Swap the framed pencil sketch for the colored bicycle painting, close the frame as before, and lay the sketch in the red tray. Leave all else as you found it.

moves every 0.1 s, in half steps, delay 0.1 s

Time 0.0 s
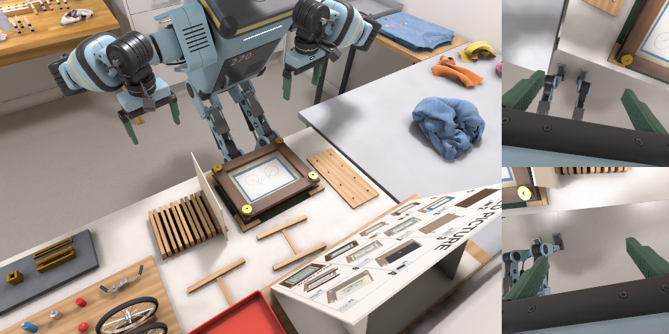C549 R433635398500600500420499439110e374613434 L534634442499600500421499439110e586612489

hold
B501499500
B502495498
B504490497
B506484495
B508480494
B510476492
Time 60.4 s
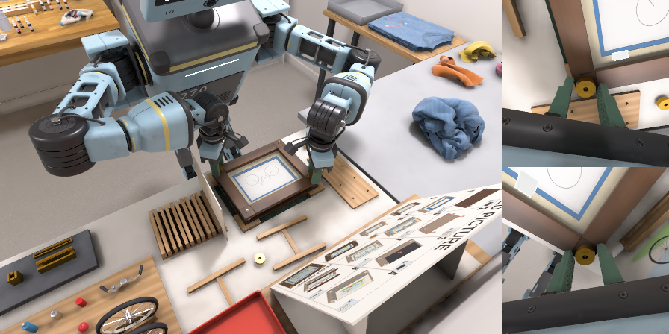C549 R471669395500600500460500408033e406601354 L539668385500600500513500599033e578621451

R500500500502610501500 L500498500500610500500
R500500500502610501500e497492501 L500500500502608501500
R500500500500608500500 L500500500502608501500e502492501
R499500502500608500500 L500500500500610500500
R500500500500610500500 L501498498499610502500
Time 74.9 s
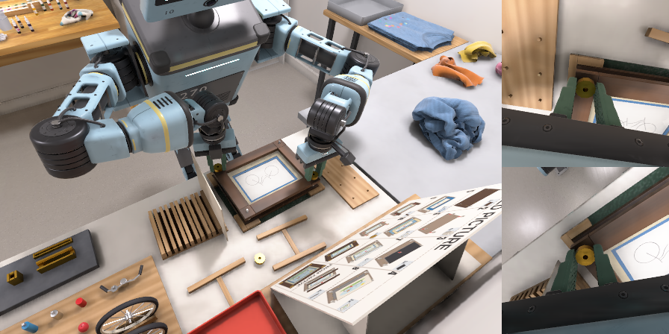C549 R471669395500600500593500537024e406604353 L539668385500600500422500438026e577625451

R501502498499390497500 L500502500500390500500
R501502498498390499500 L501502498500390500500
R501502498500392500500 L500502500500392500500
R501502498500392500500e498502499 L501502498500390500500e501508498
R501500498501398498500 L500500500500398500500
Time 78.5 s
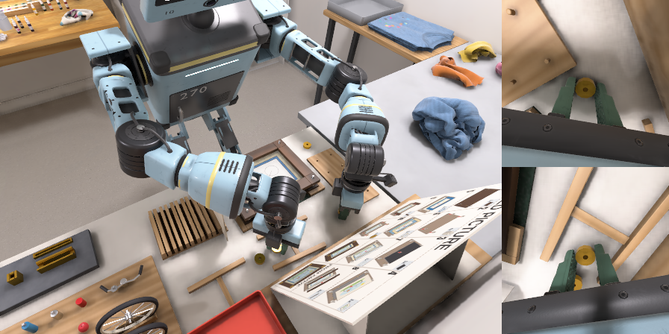C549 R511681337500600499592499462034e438613361 L558680362500600500475500403036e565627439

hold
R500478500500518500500 L500478500500506500500
R500434500502556501500 L500434500500520500500
R494408510502582501500 L494410510500530500500e515452506
R481418530500588500500 L480420532500532500500
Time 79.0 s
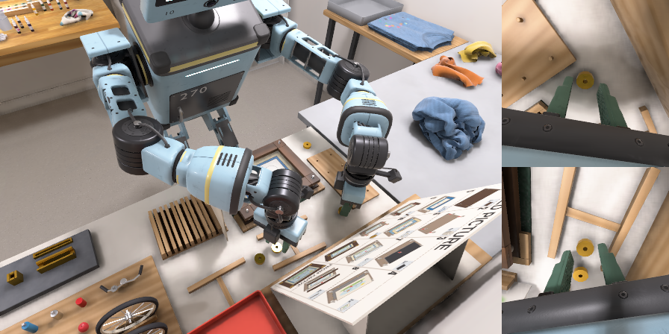C549 R511672337500600500578500438036e438610361 L558671362500600500465500406036e566624438

R467442546500584500510e452448484 L468442548500530500510
R460470558502580501500 L457470560502528501500
R453492567502578501500 L452494569502526501500
R450502573502578501500e448468491 L449504574502528501500
R448502576502580501500e452464496 L447504578502528501500
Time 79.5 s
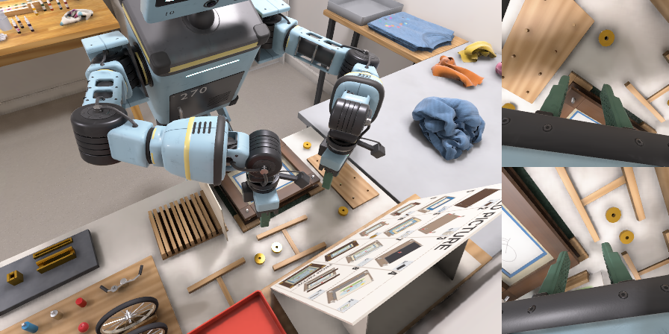C549 R500662352500600499511499401046e425598357 L547660378500600500441500419046e574620447

R448502579502584501500e457468499 L446502580502528501500
R447504578502584501500e459474500 L446504580502530501500e525490533
R447502578502582501500e462474502 L446502580501530503500e521478528
R447502578502584501500e466474504 L446502580501528503500e516490525
R447504578502582501500e472476505 L446502580502528501500
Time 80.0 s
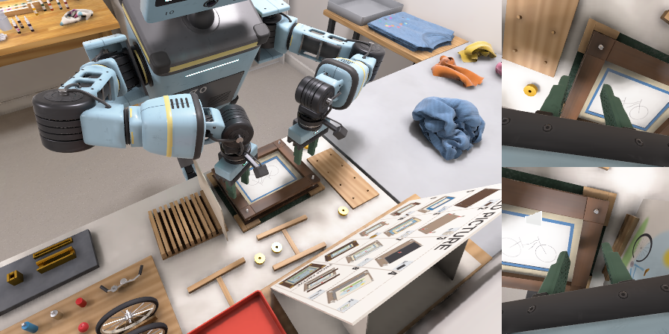C549 R484662375500600499431499428046e411588357 L530661401500600499419500441046e582619457

R462502554502558501500e482484504 L461502556502520501500
R485502522503524499500e490494501 L484502523
L498502503502502501500
R501502498502500501500 L501502498
hold
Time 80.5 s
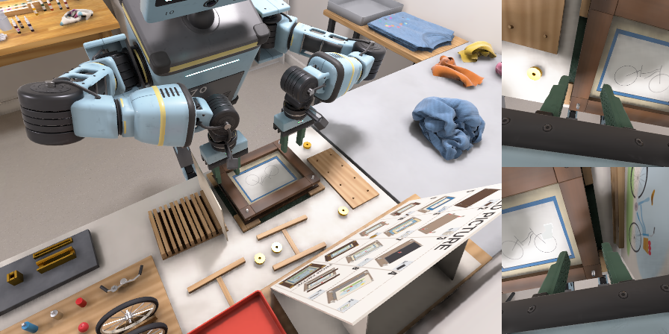C549 R479663382500600500415500448046e408586357 L526661409500600500414500449046e583620459

R500520500 L498522499
R500550500 L500550500
R498554499 L500552500
R498536499 L500536500
R500518500 L500518500
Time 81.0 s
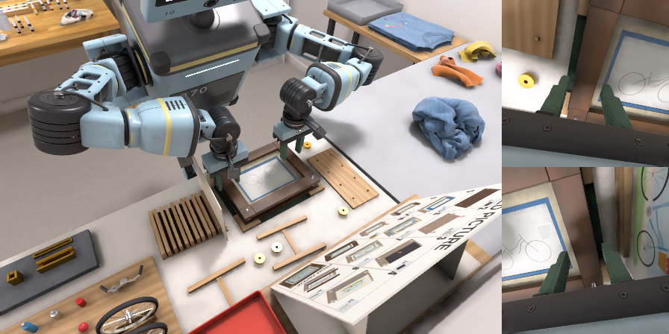C549 R478671382500600501415500448046e409590356 L526670408500600500414500449046e583624459

R500510500 L500508500
L500504500
hold
R500500500
R500500500500500500478 L500500500500500500478
hold
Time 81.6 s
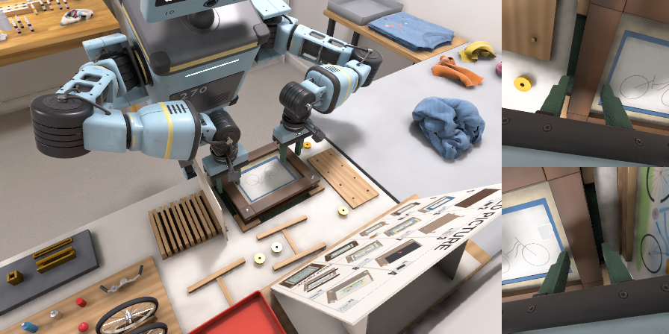C549 R478673382500600501415500448046e410592356 L526672409500600500414500449046e583626460

hold
hold
hold
hold
R500468500500500500490 L500468500500500500490
R503436499500498500500e490462510 L506442497
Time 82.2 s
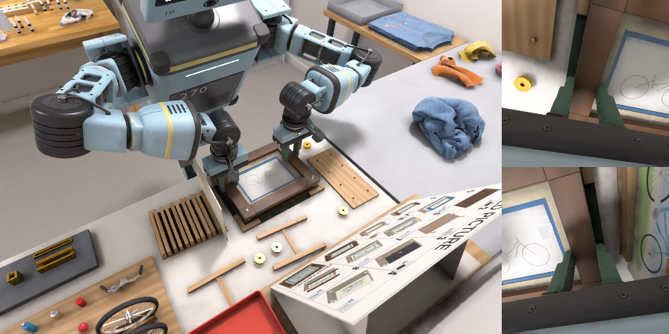C549 R478673382499600501415500448031e410592356 L526671409500600500414500449031e583626460

R510430494500490500500 L544456483
R520442486500478500500 L584488469
R535468474500464500500 L602502461502502501500
R545492466500454500500 L605504461e515490529
R546504464500450500500 L605502461498502499500
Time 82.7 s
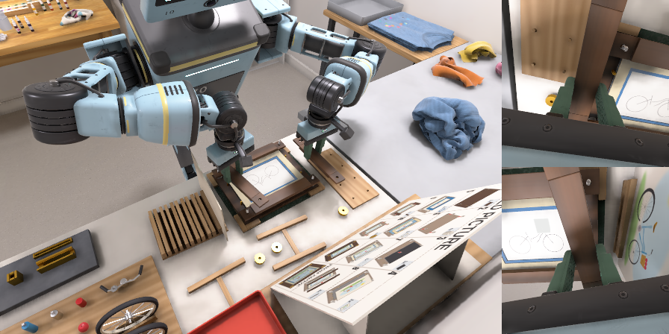C549 R486659376499600501431500428031e412587357 L547664401499600501413500450031e586620466

R547504462498448499500 L599508464498502499500
R547504462498448499500e537512503 L572542474
R547504462498448499500 L544572483
R547502462498448499500 L518560492499502497500
R546502464500448500500 L504534498
